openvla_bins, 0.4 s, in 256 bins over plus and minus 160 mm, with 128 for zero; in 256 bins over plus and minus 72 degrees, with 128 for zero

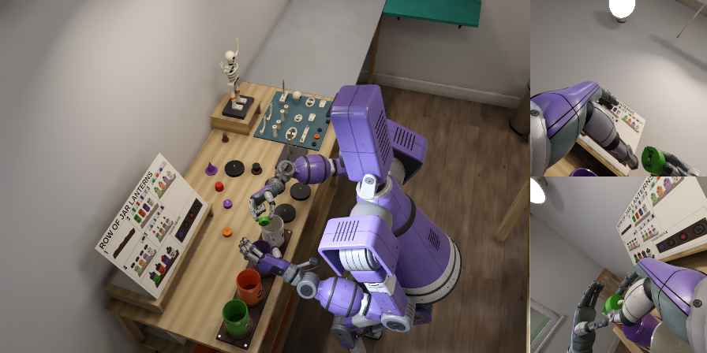R -6 142 1606, 12 80 -58, -99 13 -4, 18, tips 15 24 124, 15 69 125, 6 45 63, -10 43 56. L -23 212 1540, -46 -69 56, 79 -2 62, 96, tips 15 9 124, 21 -102 125, 4 -103 125, -12 -103 122. Base. Camera 1552, -6 -64 -77

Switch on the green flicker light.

128 128 128 128 128 128 8 128 128 128 128 128 128 128 128 128 128 128 128 121 113 142 128 128 128 254 128 128 128 128 128 128 128 128 128 128 128 128 128 128 128
